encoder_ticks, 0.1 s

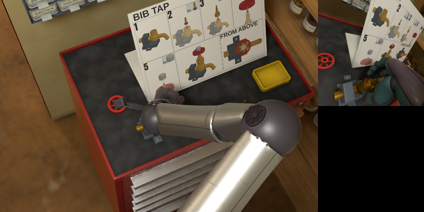R joints 50 66 45 110 47 -43 -65, 541 -125 90, 0 1 -100, 88 -47 0, 40, tips 15 19 124, 24 74 125, 6 74 125, -10 40 66, -21 39 60. Torso joints 964. Base. Camera 1 29 1300, 42 -11 -90, -19 -98 4
2619,2800,2555,3303,2587,1556,1313,40,15,19,124,24,74,125,6,74,125,-10,40,66,-21,39,60,964,0,0,2048

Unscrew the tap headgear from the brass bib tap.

2526,2843,2596,3236,2799,1292,1511,40,15,18,124,24,74,125,6,74,126,-10,40,66,-21,39,60,964,0,0,2048
